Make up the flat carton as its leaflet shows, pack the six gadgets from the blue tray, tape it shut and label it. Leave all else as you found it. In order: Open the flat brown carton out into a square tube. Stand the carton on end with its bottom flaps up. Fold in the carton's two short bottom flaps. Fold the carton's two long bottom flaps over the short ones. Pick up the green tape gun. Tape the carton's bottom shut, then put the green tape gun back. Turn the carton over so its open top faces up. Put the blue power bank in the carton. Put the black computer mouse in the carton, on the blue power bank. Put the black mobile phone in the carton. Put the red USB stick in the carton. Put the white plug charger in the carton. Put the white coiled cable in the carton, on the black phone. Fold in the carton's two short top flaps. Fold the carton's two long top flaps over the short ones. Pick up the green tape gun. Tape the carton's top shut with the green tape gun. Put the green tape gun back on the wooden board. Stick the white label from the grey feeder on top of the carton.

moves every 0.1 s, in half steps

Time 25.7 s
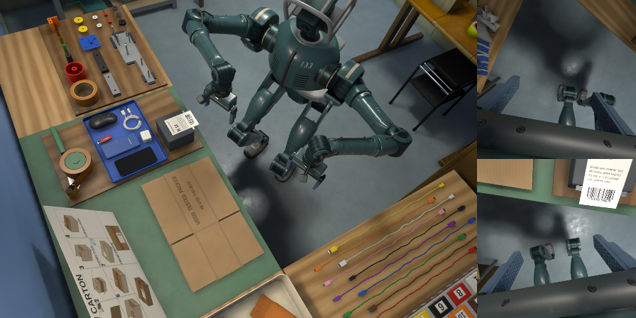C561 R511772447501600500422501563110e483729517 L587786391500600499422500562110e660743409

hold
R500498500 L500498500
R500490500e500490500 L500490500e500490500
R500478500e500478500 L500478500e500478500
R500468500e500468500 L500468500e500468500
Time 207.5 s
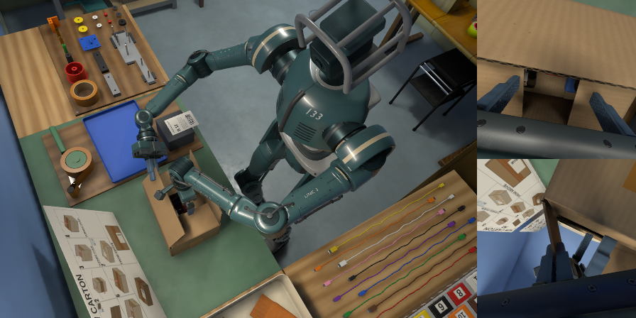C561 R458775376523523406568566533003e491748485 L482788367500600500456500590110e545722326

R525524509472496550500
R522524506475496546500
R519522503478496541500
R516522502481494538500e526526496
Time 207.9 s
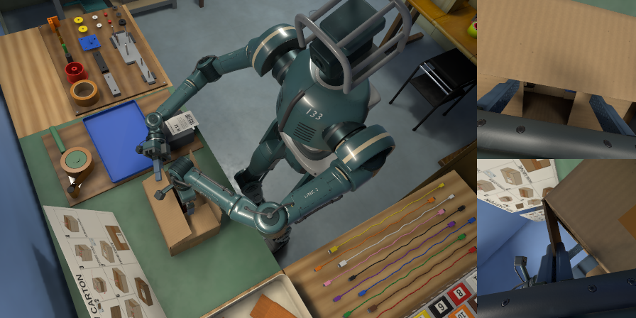C561 R461780378517514402542589520003e500756487 L482788367500600500456500590110e545722326

R513518501485494532500
R511514500488496524500
R510508498493496514500
R507504497
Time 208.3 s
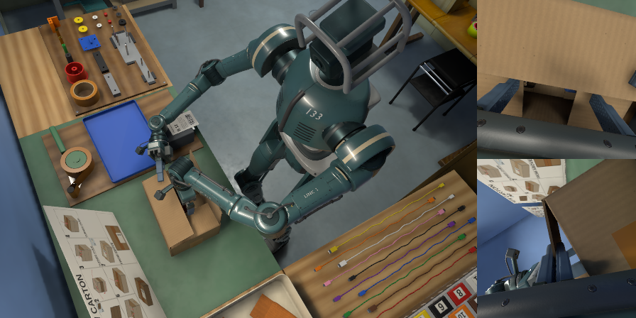C561 R462782378515509402528595513003e503760487 L482788367500600500456500590110e545722326

hold
hold
L500458500
L500410500
L499386498500498500500e495442487
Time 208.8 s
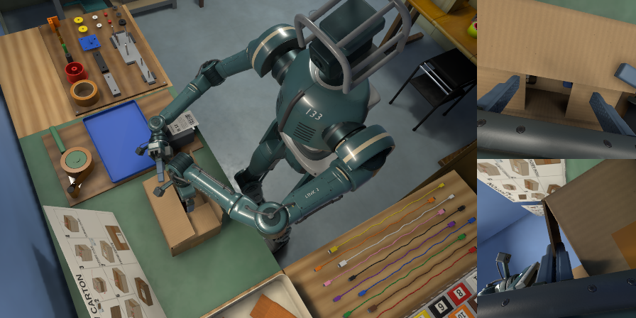C561 R462782378516509402528595514003e503760486 L482779367500600500456500590110e545718325

L503394503e494442491
L523420521
L546452540
L563478557
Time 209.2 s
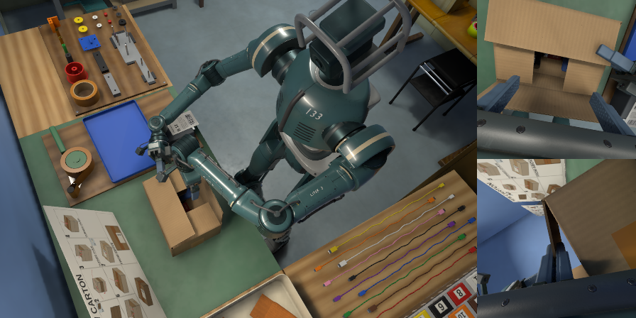C561 R462782378516509402528595514003e503760486 L487761371500600500455500589110e545709322

L574496567
L569512565
L555522551e498510505
L526540526
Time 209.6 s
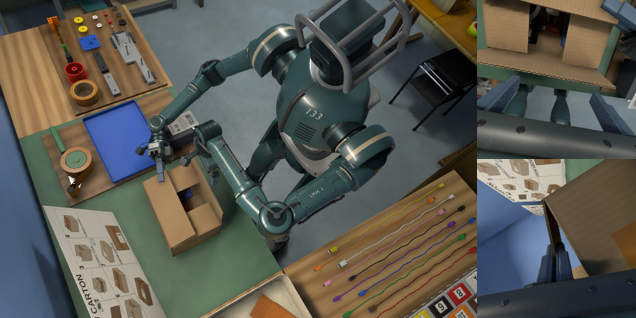C561 R462782378516509402528595514003e503760486 L501763384500600500455500589110e545711322

L500550504
L478536489
L467512481
L462502481
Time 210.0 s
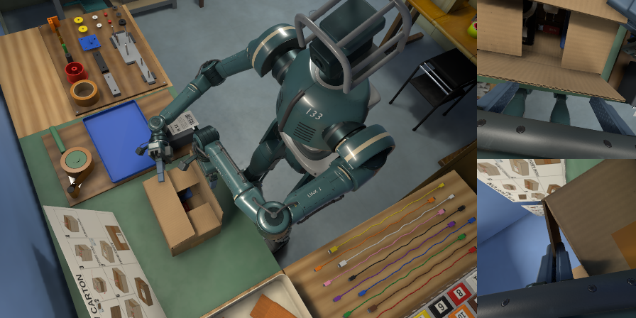C561 R462782378516509402528595514003e503760486 L498770383500600500455500589110e545714324

L462502481
L460504479
L459510478
L459518478
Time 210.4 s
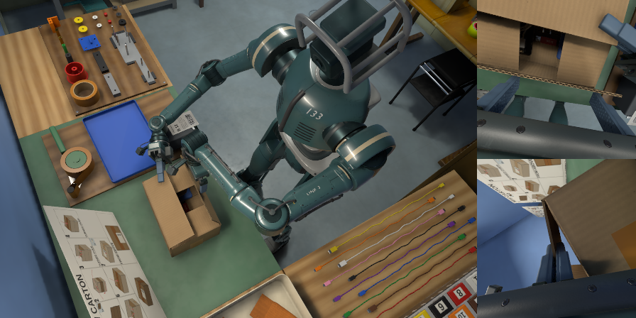C561 R462782378515509402528595513003e504760486 L491771380501600500455500589110e543714326

L459526478
L464534480
R504502500501496502511 L469538482
L475542486
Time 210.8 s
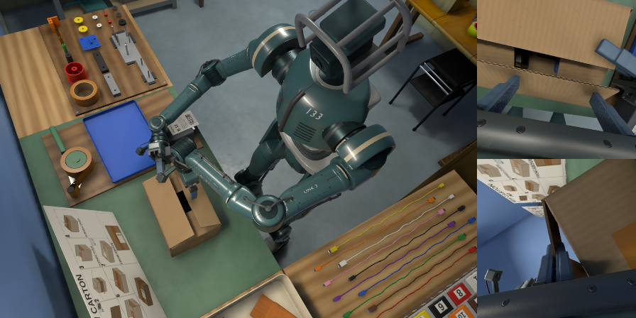C561 R462782378515509402528595513003e504760486 L483777376501600500455500589110e542717329

L478542489
R501502502 L484542491
R498500505 L489540494e500512506
R492494529502498495500 L494526496
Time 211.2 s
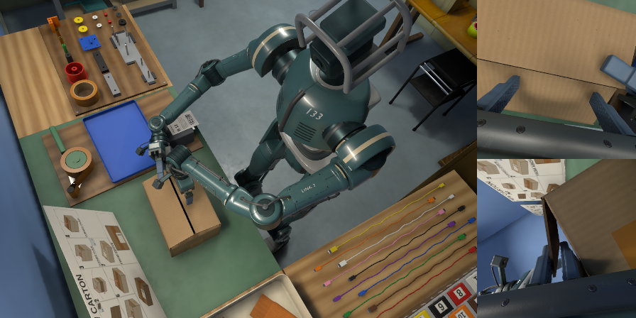C561 R463782378516510402527595514014e503760486 L480785374501600500455500589110e542721332

R486488557506500489500 L497512497
R481486572507500486500
R482488568506500489500
R489492543503500492500
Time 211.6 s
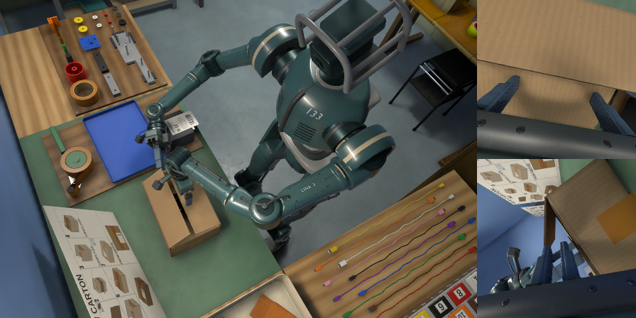C561 R460779391518513402535592518014e503755496 L480786374500600500455500589110e541721332

hold
hold
hold
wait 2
R497502499
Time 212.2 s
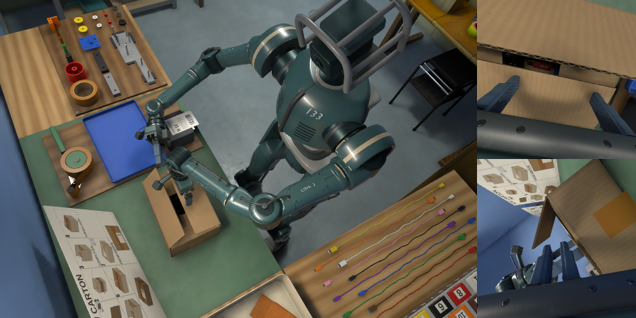C561 R460779393518513402537591518014e503754497 L480786374500600500455500589110e541721332

hold
hold
hold
R496490549511490511536 L508474503
R492480600519482520500e484434567 L516442507
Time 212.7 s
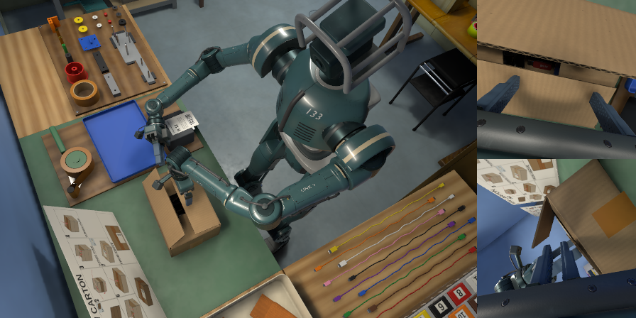C561 R459778396520516403533592522016e503752499 L480784374500600500455500589110e542720331

R491474624523478525500 L520428512
R492476621524478523500 L519428510500500500460
R490476620524478523500 L513428506500500500460
R490476620524476523500 L508432503500500500460
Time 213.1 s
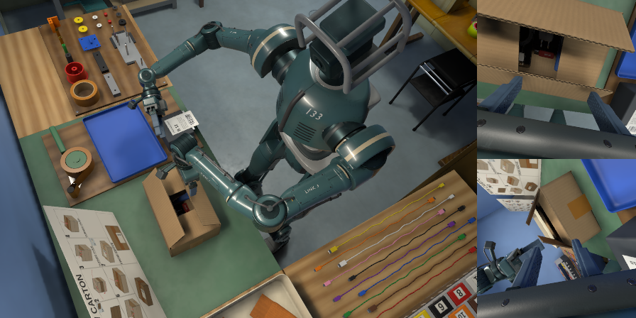C561 R458773422530537412512590542050e501736514 L484768376500600500455500589098e542713328

R489474623525476525500 L505458502500500500460
R489474623525478525500 L503484501502500499460
R488474621522478523500 L500500500502500499460
R488474621524476523500 L499502498500500500460
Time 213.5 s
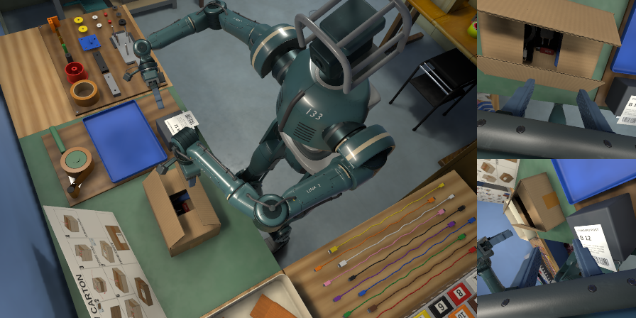C561 R456767449534557426488581557050e503720523 L485763377500600501455500589062e542710327

R487474624524476523500 L500502500500500500460
R487474624524478523500 L500500500500500500460
R487474624524478523500 L500500500500500500460
R486474622524478523500 L500500500500500500465
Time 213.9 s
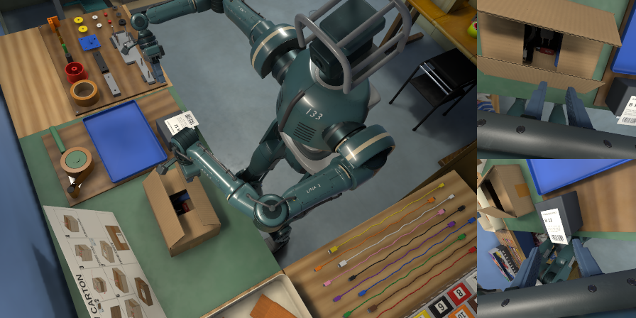C561 R453762475534575444465566567050e506705528 L485763376500600500455500589026e542711327

R486472622522478523500
R486472622522478523500
R484472623525478525500
R484472623525476525500
